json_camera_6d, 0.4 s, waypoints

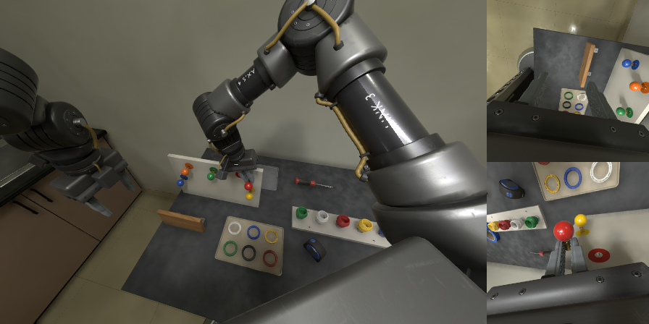R 20 61 573, 35 67 65, -92 11 39, 11. L -313 92 407, 0 71 70, 30 -67 68, 64. Base. Head -19 45. Camera 681, 0 -71 -70
{"right": {"position": [0.020, 0.061, 0.573], "rotation": [-0.190, 0.737, -0.649, -0.915, 0.106, 0.389], "gripper": 0.011}, "left": {"position": [-0.313, 0.092, 0.407], "rotation": [-0.954, -0.212, 0.211, 0.299, -0.669, 0.680], "gripper": 0.064}, "base": [0.000, 0.000, 0.000], "head": [-0.323, 0.777]}

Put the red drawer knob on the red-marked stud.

{"right": {"position": [0.014, 0.061, 0.574], "rotation": [-0.192, 0.737, -0.648, -0.915, 0.105, 0.390], "gripper": 0.000}, "left": {"position": [-0.314, 0.092, 0.406], "rotation": [-0.954, -0.211, 0.211, 0.299, -0.670, 0.680], "gripper": 0.064}, "base": [0.000, 0.000, 0.000], "head": [-0.323, 0.777]}
